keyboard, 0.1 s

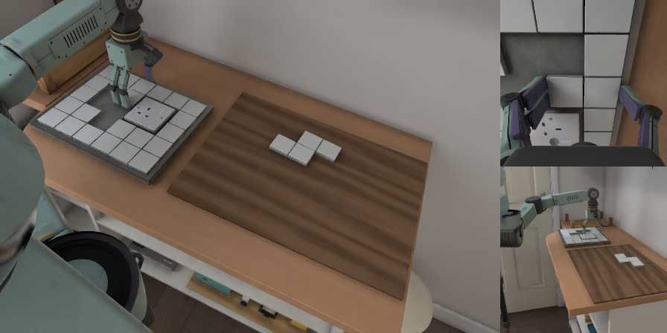R -222 615 725, 0 100 0, 44 0 90, 99. Base. Camera 644, 8 77 63, 99 -11 0

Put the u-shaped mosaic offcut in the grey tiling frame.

> z10
